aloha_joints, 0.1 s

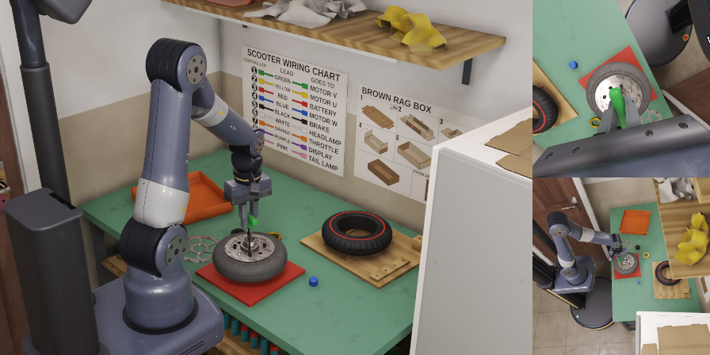R joints -13 22 110 0 48 117, 393 76 186, 1 0 -100, -97 24 -1, 15. Torso joints 552. Base. Camera -595 -1011 1060, 62 64 -45, 72 -70 -1
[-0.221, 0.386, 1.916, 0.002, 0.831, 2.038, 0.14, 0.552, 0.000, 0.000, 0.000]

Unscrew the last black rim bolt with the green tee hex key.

[-0.218, 0.388, 1.918, 0.006, 0.829, 1.517, 0.00, 0.552, 0.000, 0.000, 0.000]
